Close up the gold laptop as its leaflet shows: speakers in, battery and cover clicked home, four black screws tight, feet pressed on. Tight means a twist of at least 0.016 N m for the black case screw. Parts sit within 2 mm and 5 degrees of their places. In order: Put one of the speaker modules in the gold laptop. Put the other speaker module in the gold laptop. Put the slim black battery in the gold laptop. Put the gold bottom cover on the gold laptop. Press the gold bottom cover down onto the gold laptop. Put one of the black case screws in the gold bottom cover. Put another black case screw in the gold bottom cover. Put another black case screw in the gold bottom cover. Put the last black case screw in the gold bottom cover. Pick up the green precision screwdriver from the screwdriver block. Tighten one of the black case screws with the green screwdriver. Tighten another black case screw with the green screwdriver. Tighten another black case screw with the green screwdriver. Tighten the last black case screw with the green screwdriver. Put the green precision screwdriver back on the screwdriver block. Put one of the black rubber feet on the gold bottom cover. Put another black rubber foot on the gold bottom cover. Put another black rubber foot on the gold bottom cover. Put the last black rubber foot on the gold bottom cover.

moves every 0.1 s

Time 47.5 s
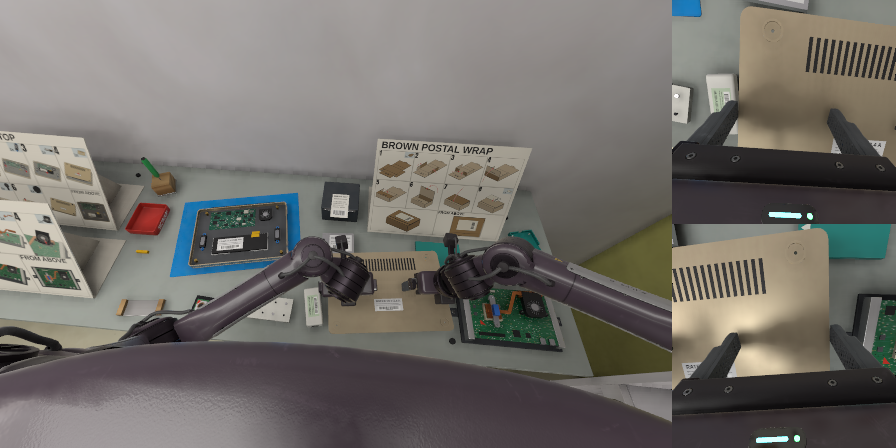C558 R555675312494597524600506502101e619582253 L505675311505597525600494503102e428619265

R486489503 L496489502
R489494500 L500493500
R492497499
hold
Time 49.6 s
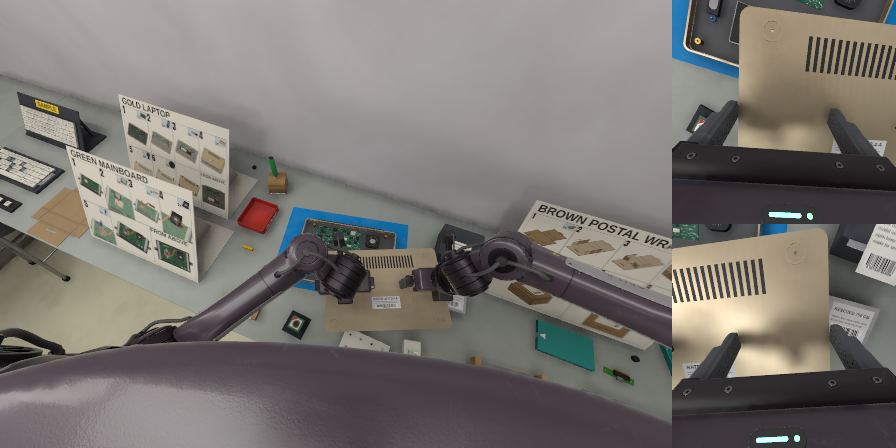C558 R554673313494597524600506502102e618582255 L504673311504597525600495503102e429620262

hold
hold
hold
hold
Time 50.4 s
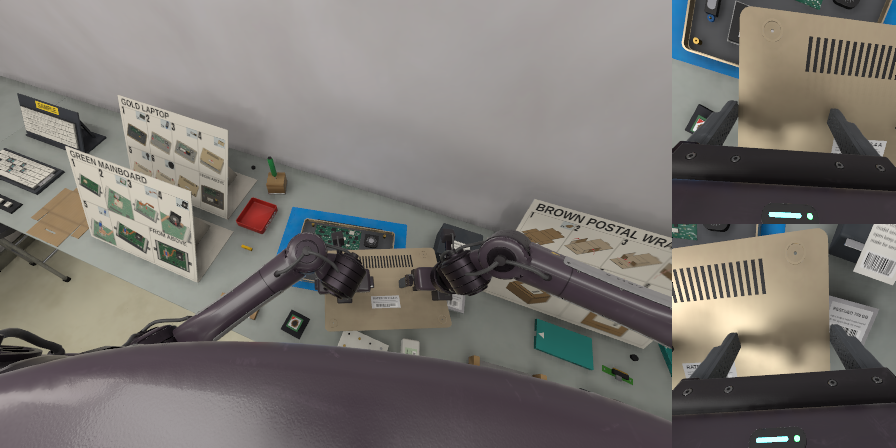C558 R553673313494597524600506502102e617582255 L504673312504597525600495503102e428620262

R484498499 L511497499
R485498499500499502500 L510497499
R487497498 L507497498
hold
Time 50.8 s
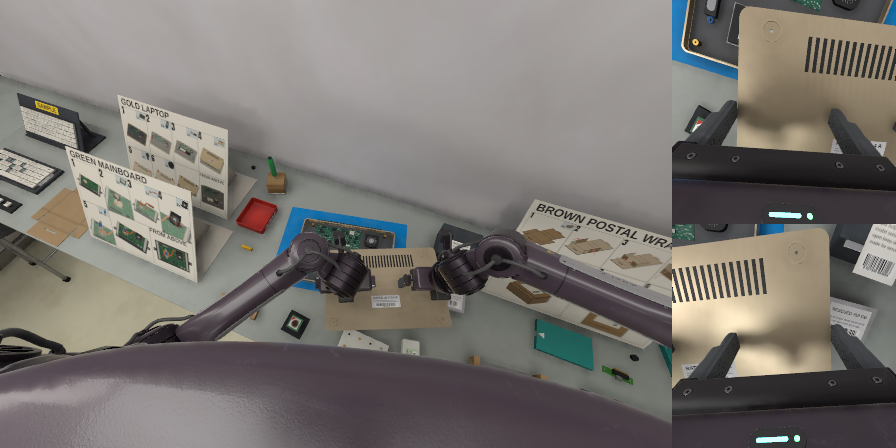C558 R553673313496597524600504502103e617583256 L504673312504597525600495503104e429620262

L507497497500501497506
R488498498500499504507
hold
hold
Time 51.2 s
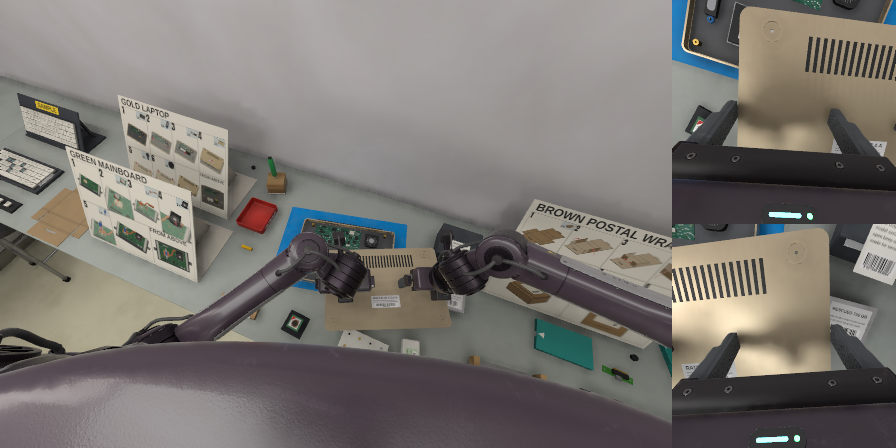C558 R553673313495597524600504502103e617583256 L504673312504597525600495503103e429620263

R488497498
hold
hold
R478499505500500503500 L493498506500501497500
R468500513500501503500 L479499515500502497500
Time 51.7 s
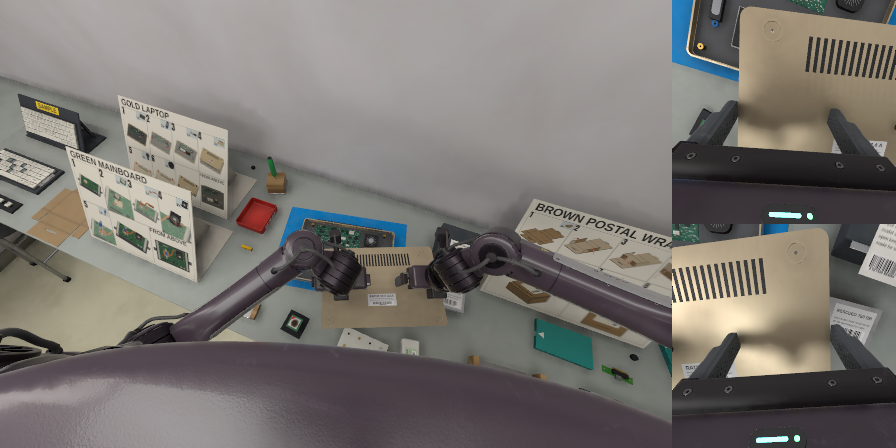C558 R549673315495597524600505501102e615584258 L500673315504597525600495502102e427620264

R460501518500502503500 L470500523500504497500
R456501521500503502500 L467501526500504498500
R455501521500503502500 L466501527500504498500
R456501521501503502500 L467501526500504498500e477488508
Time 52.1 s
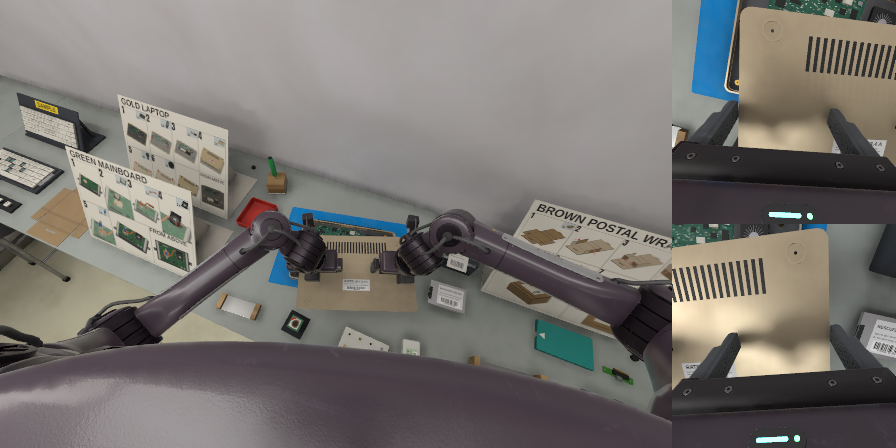C558 R534675324496597524600505496102e604592268 L485675326506597524600495496101e416615267

R457501520501503502500 L468501526500504498500
R457501520501503502500 L468501525500504498500
R456501521501503502500 L467501526500504498500
R456501521500504502500 L467502526500504498500
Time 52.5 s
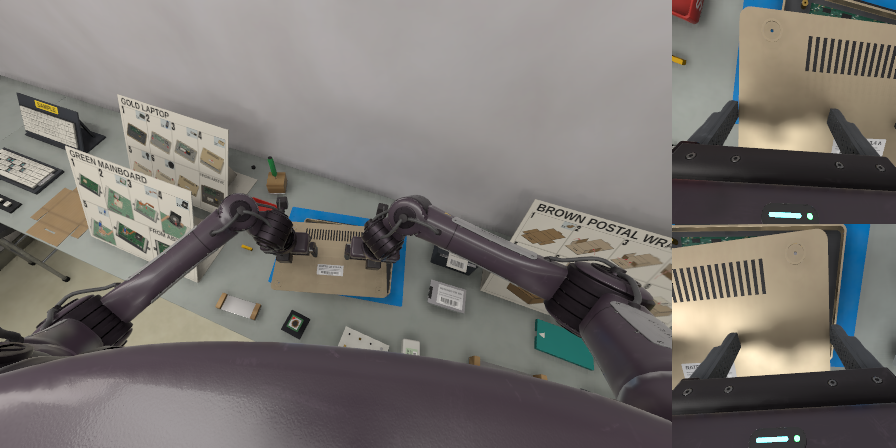C558 R518677334497597525599505491101e588598279 L469677338508597524599494491101e406609270

R456501521500504502500 L468501527501504499500
R456500522501503502500 L468502526501504499500
R457500521501503502500 L469502526500504498500
R458500521501503502500 L470501525500504498500
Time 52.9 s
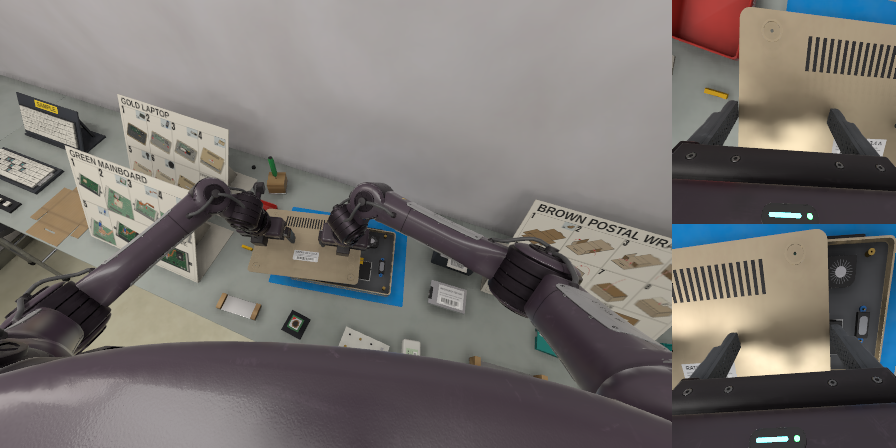C558 R502678343499597524599505485102e570598286 L453678351509597523599494486101e401603273

R459500519501503502500 L471500525500504499500e499493509
R463500517501503502500 L475501522500504499500
R471499513501502502500 L483501515
R479498508501501502500 L491499509
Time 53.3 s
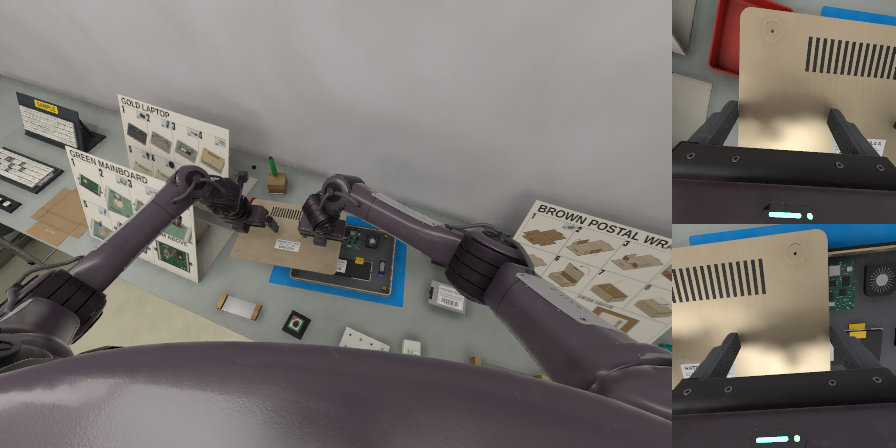C559 R490680350500597525598505481101e554596290 L441680360510597523598494482101e400600276

R487496504 L499498504501501498500
L504498500
L506498497500501499500
hold
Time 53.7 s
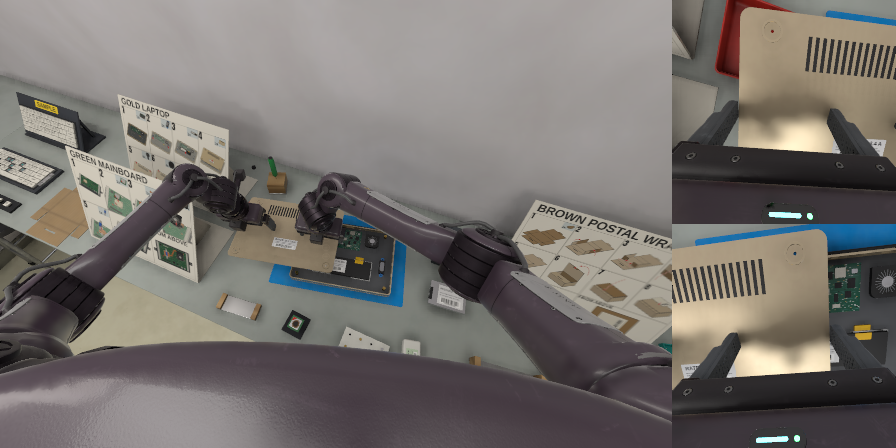C558 R488680351500597525598505481101e551595291 L439680361510597523598495482101e399599277

L506499498
R496498498 L508499498
R507500496 L518501495
R520502493 L531503492
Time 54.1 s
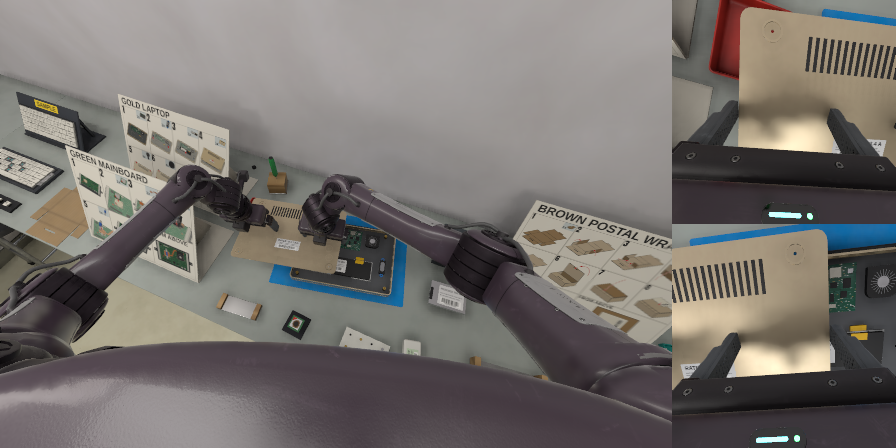C558 R492681350500597525598505481101e554596291 L443681360510597523598494482101e401600277

R531503491 L542504489
R537504490 L548505488
R538505489 L549506488
R537506489 L548507488
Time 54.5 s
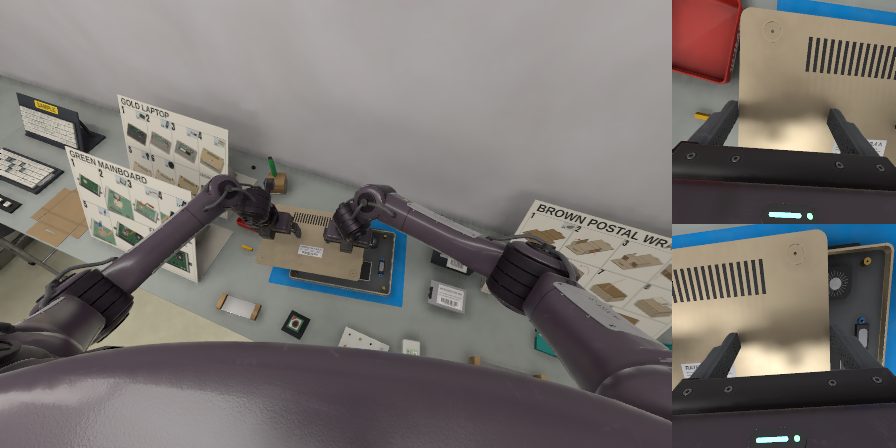C558 R509684346499597525598505481101e569598287 L460684356509597523598495481101e406604279

R536506489 L548507487
R535507489 L546507488e525512503
R530512491 L541511489
R522516493 L534516490
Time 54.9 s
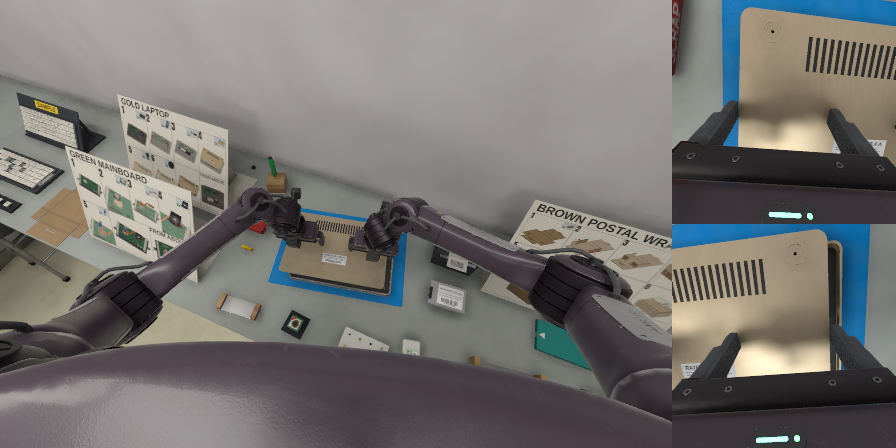C558 R525689343500597525598505481101e583598282 L476689352509597523598495481101e415609280

R512513496 L523514494
R504509498 L515509496
R498503499 L509504497
R495499499 L506500497
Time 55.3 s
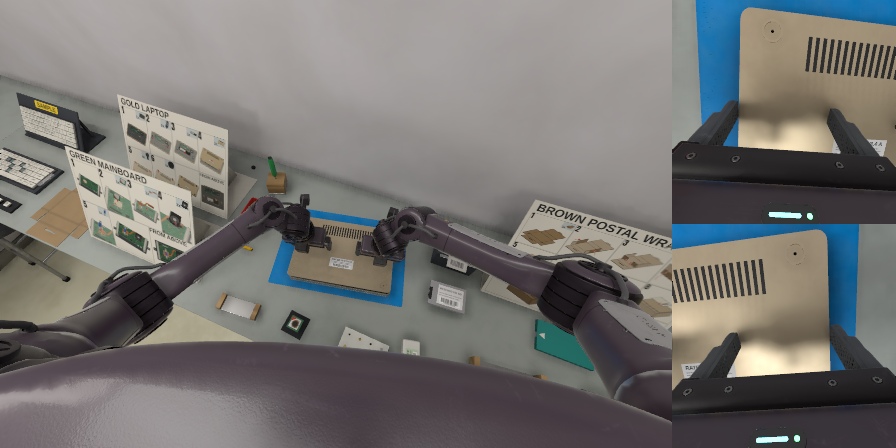C558 R529693342500597525598505481101e586598279 L480693351510597523598495481101e419610280

hold
hold
R496500499 L507501497
R496503499 L508503497
R496504499 L507504498
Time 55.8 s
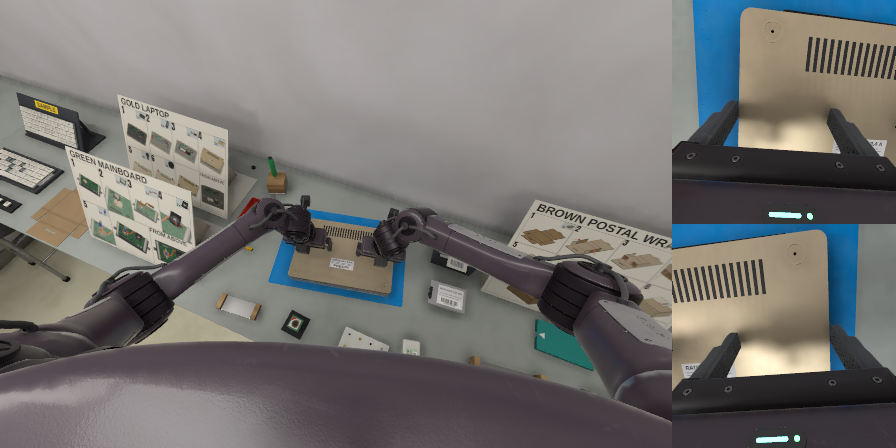C558 R529694342500597525598505481101e586598279 L480694351510597523598495482101e419610280

R495503499 L506504498
R494501500
hold
hold
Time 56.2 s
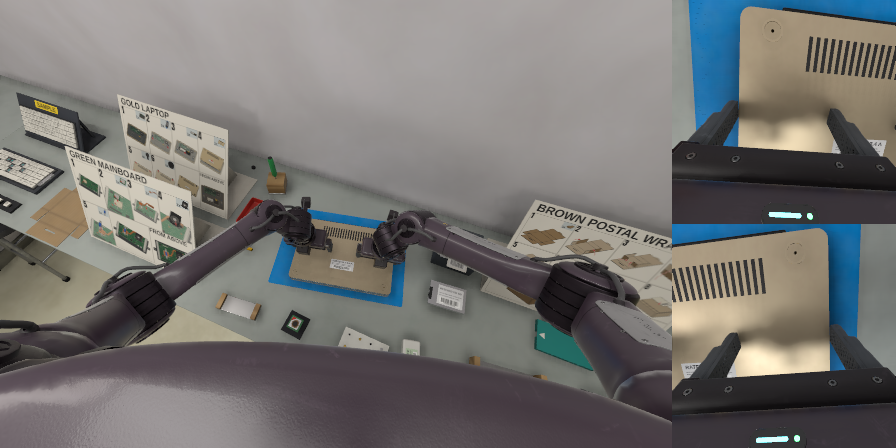C558 R529696341500597525598505481101e585599279 L481696351510597523598495481101e420610280

R497497499 L503498498
R500497498 L500498498
R503498498 L497498499500500498510
R505499498 L495499499500500499500
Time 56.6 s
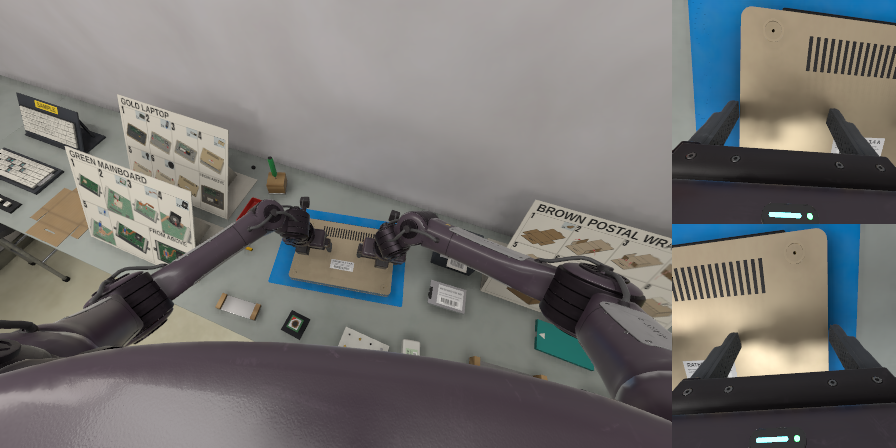C558 R530696341498597525598507481100e587598278 L480696351511597523598493481100e419610280

R504500498 L496501499
R501502499 L498502500
R501503499 L499503500
R500503499 L500503499500500500490
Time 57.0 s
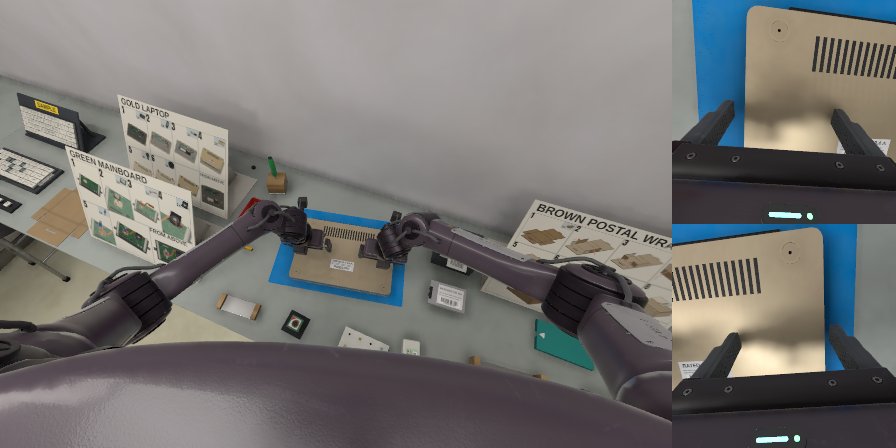C558 R531696341498597525598507481100e587598278 L479697351512597523598493481110e418610280

R500503499 L500502498
R500504499 L500503498
R501505499 L500505499
R501505499
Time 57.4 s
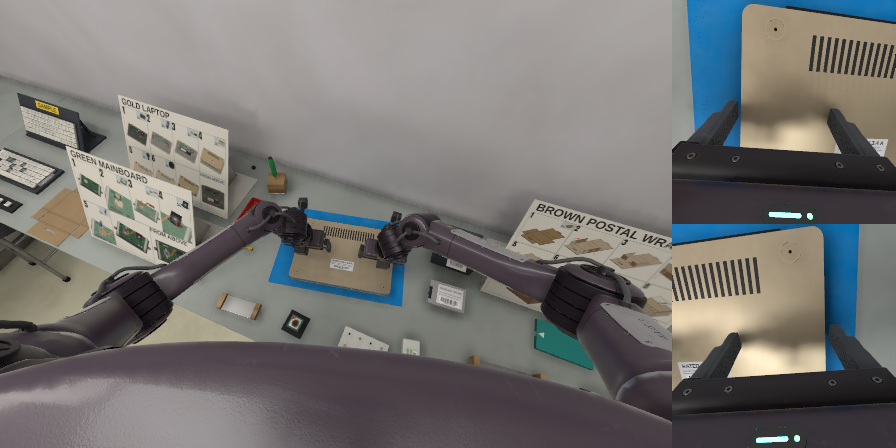C558 R530697342497597526598508481100e587599279 L480697352513596523598491481100e419610281

R501505499 L497505499
hold
L497505499
hold
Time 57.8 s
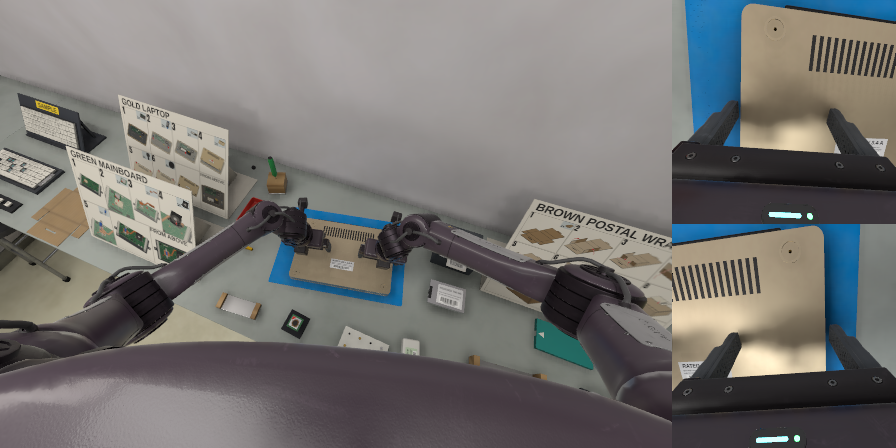C558 R530697342496597526598509481100e587599279 L480697352514596523598491481101e419610281

hold
R501498498 L497499499
R501494499 L497494499
R498494500 L501493499
R495496499 L504496497
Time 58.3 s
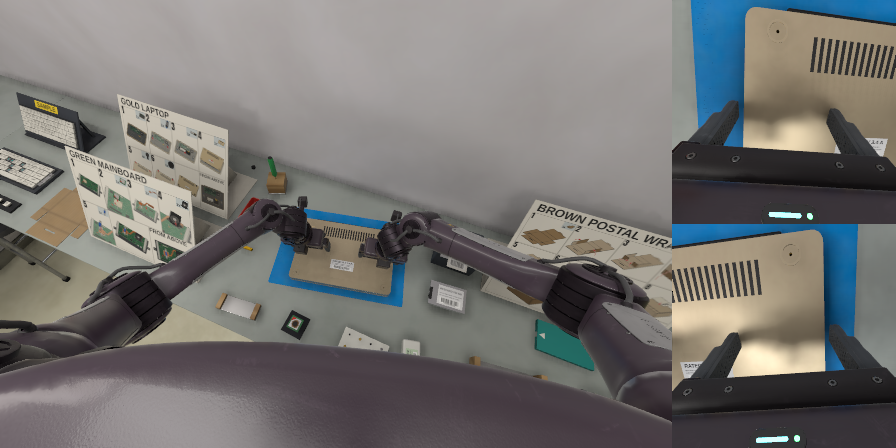C559 R530696341498597525598507481100e587598278 L480696351512597523598492481100e418609280

R495498498 L505498497
R497499499 L504499498
hold
R497498500
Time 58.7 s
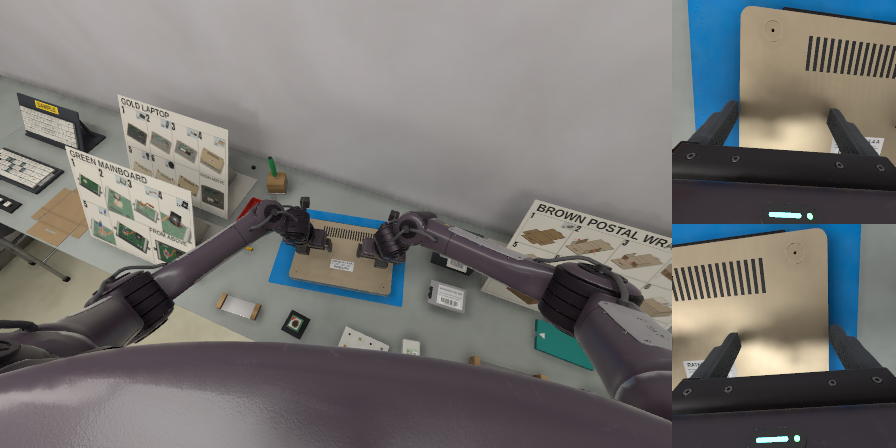C558 R529696341499597525598506481100e586598279 L480696351511597523598493481101e419610281

R497497499 L502498498
R497496499 L502496498
R497495500 L502495499
R498495500 L502495499
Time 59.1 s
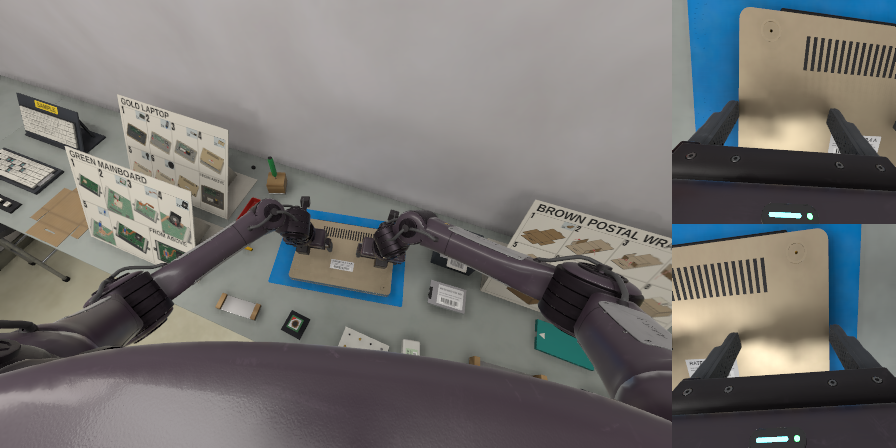C558 R529695341498597525598507481100e586598279 L481695351511597523598493481100e419610280

R500497499 L500497499
hold
hold
R502496499 L499496499
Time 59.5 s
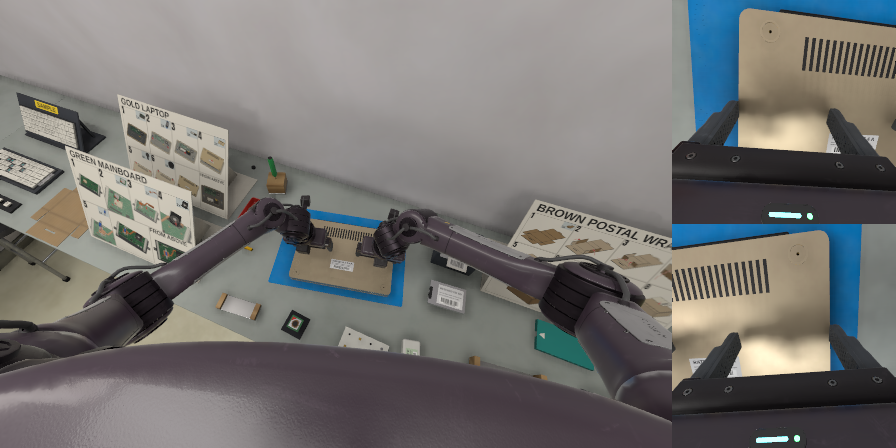C558 R529694341498597525598507481100e586598279 L481694351512597523598493481100e419610280

R503492499 L497492499
R504486498 L496487500
R505482498 L496482500
R503480499 L498479500e500500500
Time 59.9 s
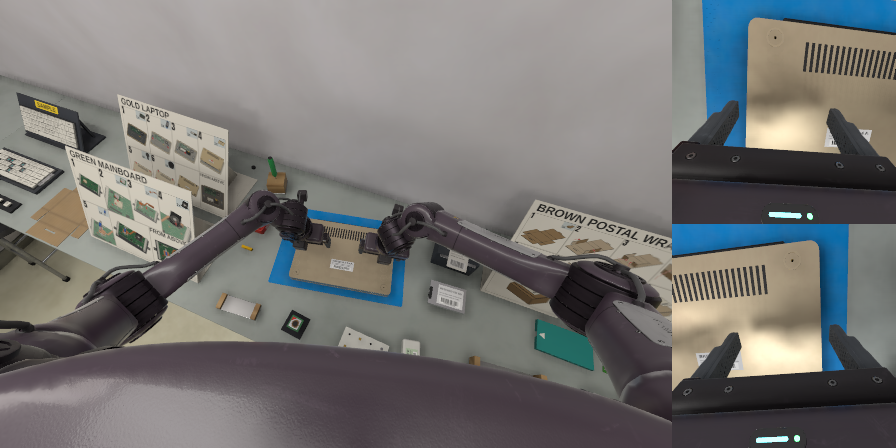C558 R530688341498597526598507481100e590597279 L479688351512597523598493481100e417609280

R501481499 L499481499
R501486498 L499486499
R501491499 L499491499
R500495499 L500495499
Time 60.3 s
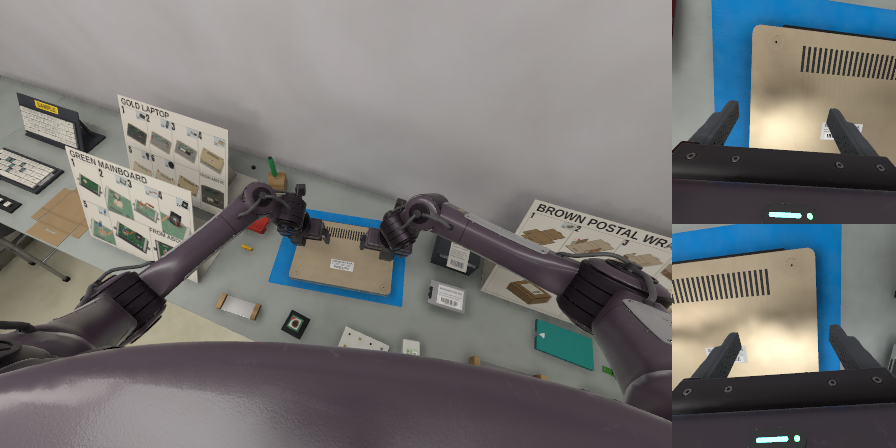C558 R531682341498597525598507481100e591595279 L479682351512597523598493481100e416609280

R500498499
hold
hold
R497500484499491499460 L499491503502496501500
R493502469497482497460 L497483508505492503500
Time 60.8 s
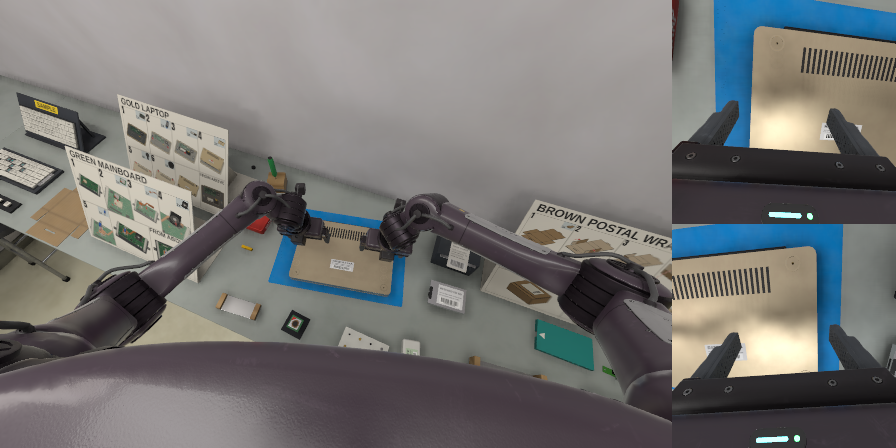C558 R530682338497597524599506487100e592595278 L479681352510596524598494483100e416609280

R492503458496476496460 L496479509506489504500
R491503452496471496500 L496478509506489503500
R491503449496469496460 L497483507505492503500
R490503450495470496460 L498489505503495502500
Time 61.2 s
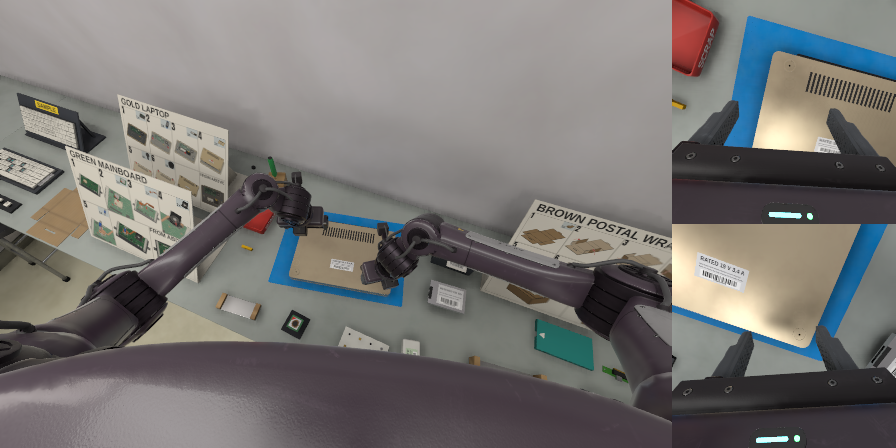C558 R526684319495598517596500529063e596594276 L477672356501594533600499498100e417609280

R490504450495470496460 L499494502501497501500
R490504450495470496460
R491503450495470496460 L500500499
R491503450496470496471
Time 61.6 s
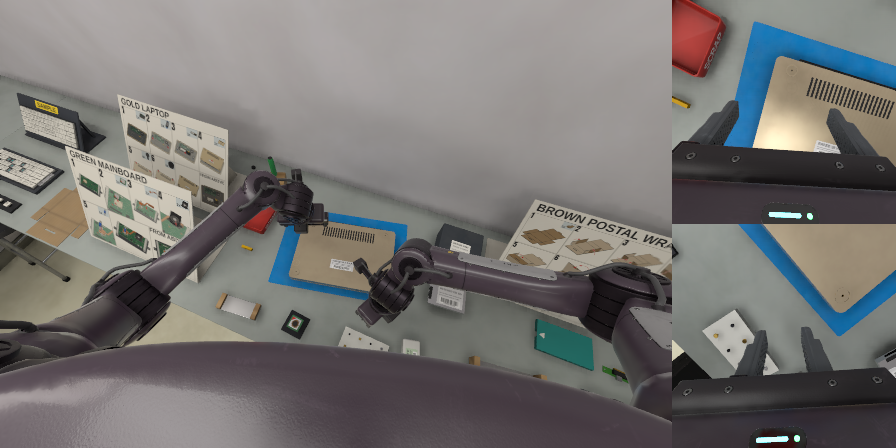C558 R522686297495600507572498569030e596594276 L477671357499594534600500501100e418609281

R492503455496473496500
R493502461496477496500
R495502471497483497500
R496501481498489499500
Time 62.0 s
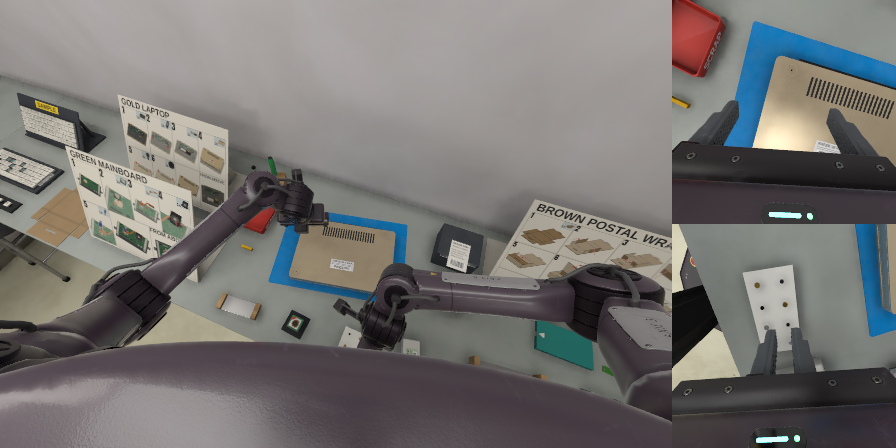C558 R519687280499600501543499590015e592597277 L477671357500594534600500500100e418609281

R498500490499494499500
L500499499
hold
hold
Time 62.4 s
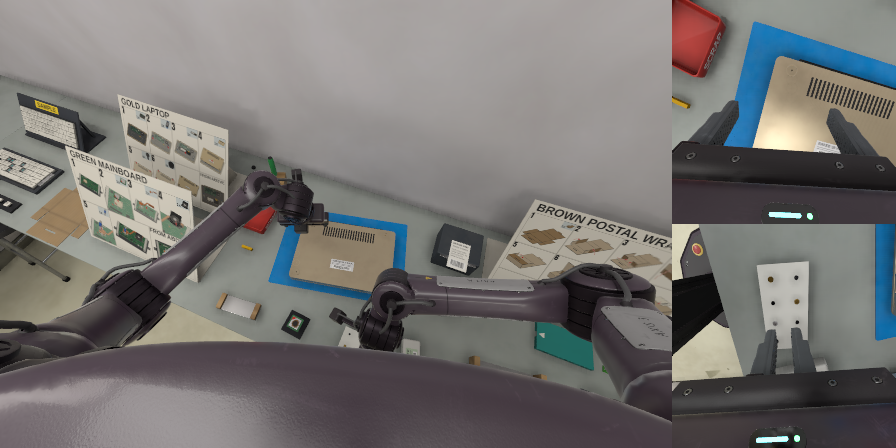C558 R518687278500600500538500592015e590597278 L477671357500594534600500500100e418609281

R502504501
R504510503
R505514504
R506515505
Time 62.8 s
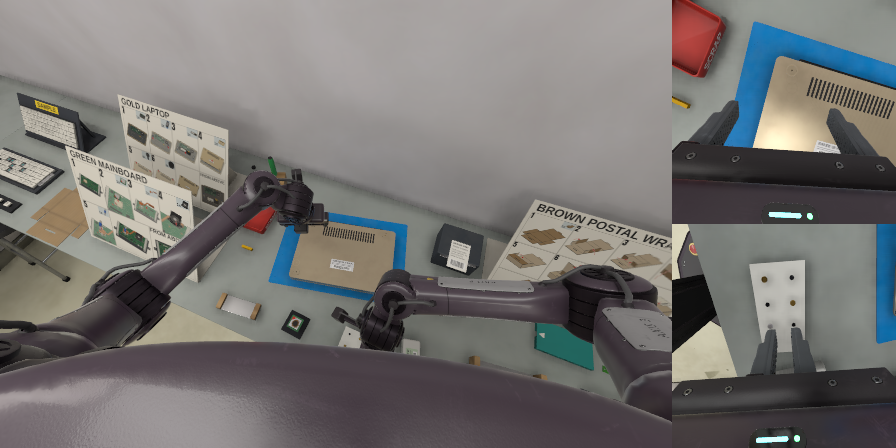C558 R520691279500600500539500592015e591597277 L477671357500594534600500500100e418609281

R506514504
R505512503
R503508503
R502505502
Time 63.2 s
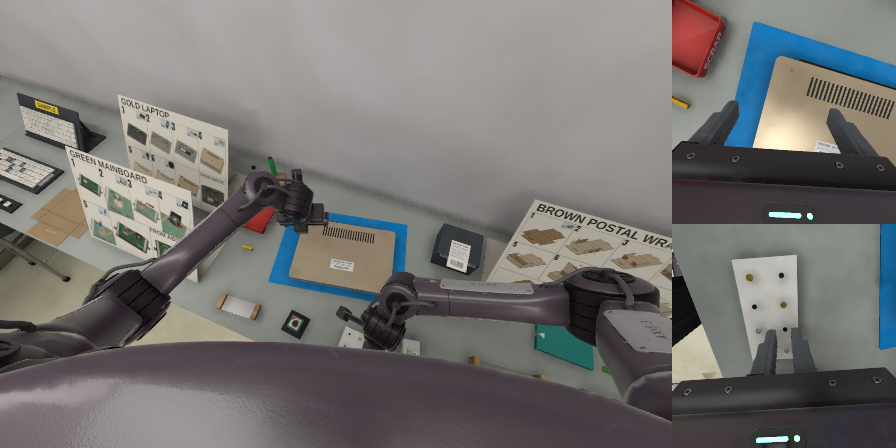C558 R522696281500600500539500592015e591597276 L477671357500594534600500500100e418609281

hold
hold
hold
R500502499
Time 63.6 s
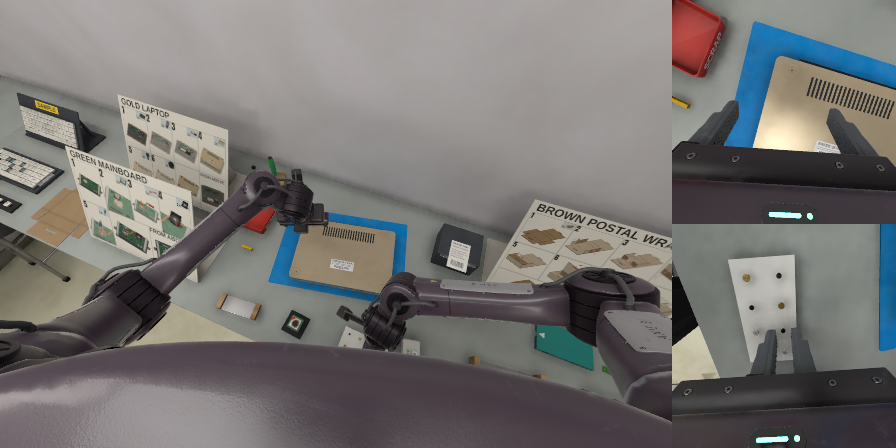C558 R522697281500600500539500592015e592597276 L477671357500594534600500500100e418609281

R500505499
R500506498
R500504499500500501500
R500502499
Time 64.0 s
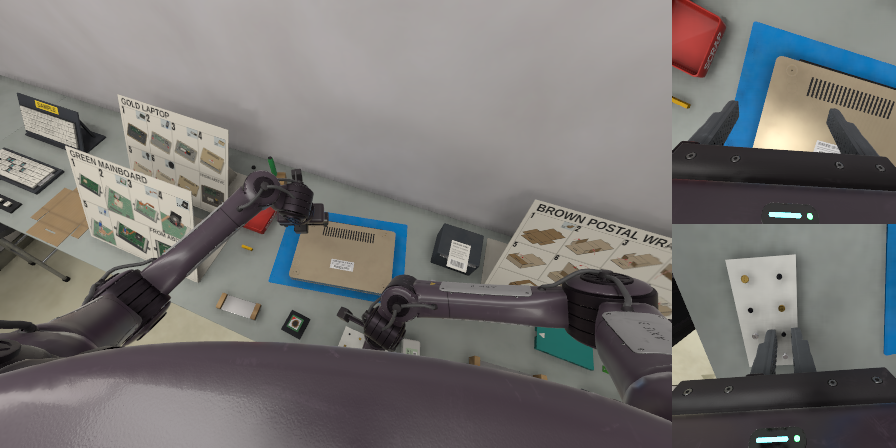C558 R522699281499600500539500592015e592598276 L477671357500594534600500500100e418609281

hold
hold
R500499499500500500484
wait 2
R500500500
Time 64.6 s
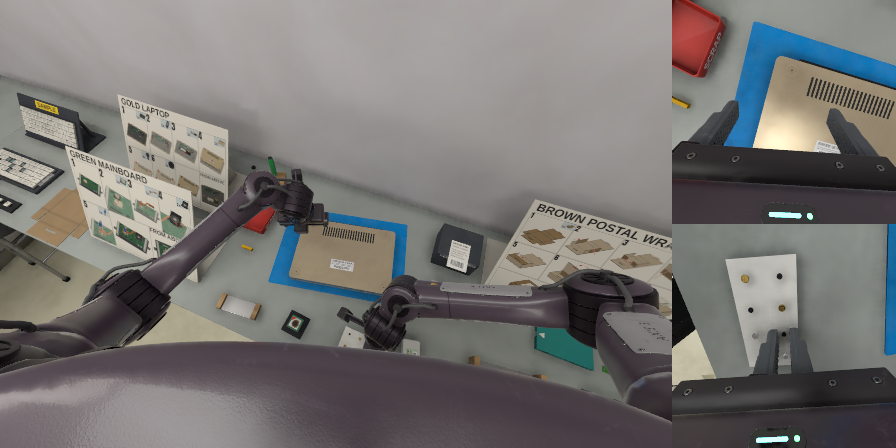C558 R522699281499600500539500592005e592598276 L477671357500594534600500500100e418609281

hold
hold
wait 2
R500497499
R500494499
